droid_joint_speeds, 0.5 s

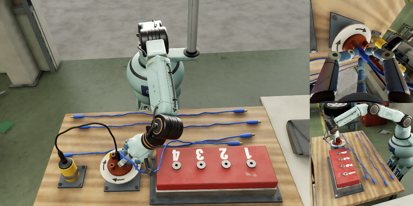R joints -7 52 52 -39 82 115, 629 -77 152, -8 -62 -78, -11 -77 63, 19, tips 0 -15 144, 17 9 146, -16 9 145. Torso joints 285. Base. Camera 1177 102 960, -72 -7 -69, -3 100 -7

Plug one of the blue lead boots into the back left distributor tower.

[0.13, -0.17, 0.07, 0.36, -0.12, -0.24, 0.83, 0.000, -0.004, 0.002, 0.002, 0.002, 0.001, -0.003, 0.003, 0.002, 0.000, 0.000, 0.000, 0.000]
